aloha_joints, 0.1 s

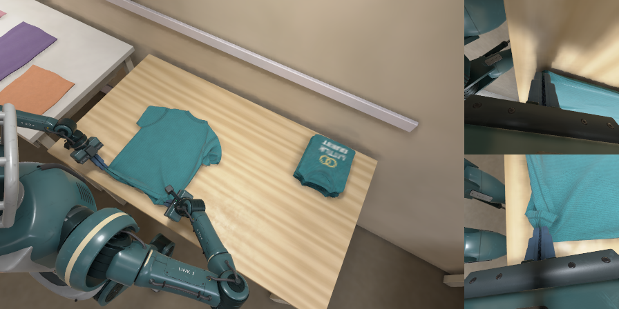R joints 27 71 -69 124 -92 40 -58, 272 -157 821, -2 66 -75, 100 4 0, 2. L joints 56 70 -95 126 -93 46 136, 269 167 832, -12 -53 -84, 99 -3 -13, 3. Torso joints 423. Base. Camera 108 -500 1844, 42 20 -89, 48 -88 3
[0.982, 1.222, -1.655, 2.192, -1.622, 0.802, 2.379, 0.03, 0.476, 1.237, -1.205, 2.160, -1.608, 0.692, -1.018, 0.02, 0.423, 0.000, 0.000, 0.000]

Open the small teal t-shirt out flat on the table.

[0.979, 1.226, -1.656, 2.198, -1.639, 0.794, 2.384, 0.05, 0.492, 1.225, -1.207, 2.157, -1.618, 0.732, -1.020, 0.00, 0.423, 0.000, 0.000, 0.000]
